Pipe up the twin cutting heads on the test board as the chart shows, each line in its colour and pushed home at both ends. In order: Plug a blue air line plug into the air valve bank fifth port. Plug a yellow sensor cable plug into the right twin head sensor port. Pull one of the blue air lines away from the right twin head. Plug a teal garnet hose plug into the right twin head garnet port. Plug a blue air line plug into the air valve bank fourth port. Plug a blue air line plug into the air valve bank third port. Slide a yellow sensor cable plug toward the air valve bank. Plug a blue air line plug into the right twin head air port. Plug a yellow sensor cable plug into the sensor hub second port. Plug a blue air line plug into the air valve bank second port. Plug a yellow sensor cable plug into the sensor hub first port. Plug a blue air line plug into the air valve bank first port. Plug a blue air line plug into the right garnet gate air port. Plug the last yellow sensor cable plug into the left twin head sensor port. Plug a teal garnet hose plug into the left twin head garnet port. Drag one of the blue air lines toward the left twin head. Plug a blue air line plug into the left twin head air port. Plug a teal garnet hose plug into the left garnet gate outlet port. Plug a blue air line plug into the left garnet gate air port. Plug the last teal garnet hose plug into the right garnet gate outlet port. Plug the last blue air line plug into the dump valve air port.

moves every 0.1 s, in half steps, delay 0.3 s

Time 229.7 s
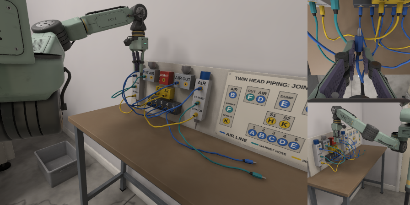C517 R486519444507599508578500437013e412492392

hold
hold
hold
R508500509500496500500
R517500519501494499500
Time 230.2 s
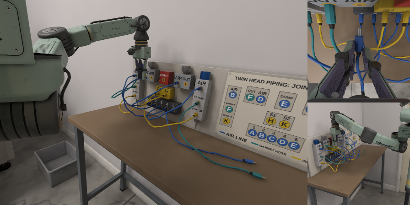C517 R488525446508599509578500437013e412494393

R523500525501492499500
R521500527
R517500522503496500500
R513500515
R509500510
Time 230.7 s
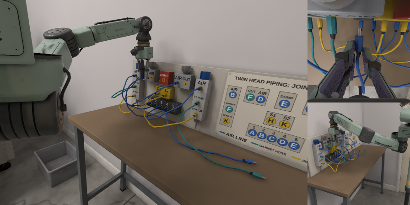C517 R492525451508599510580499440013e418495395

R505500509500500500500
hold
hold
R501500504
hold
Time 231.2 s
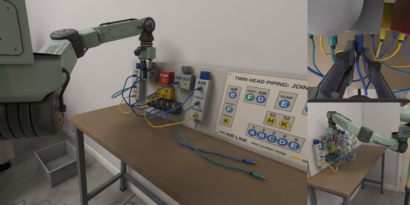C517 R494525453508599510580500441013e421495396

R503502506
R504502510
R506502513
R508502515503498497500
R512502516
R512504519e507496499
R512504516504500499500
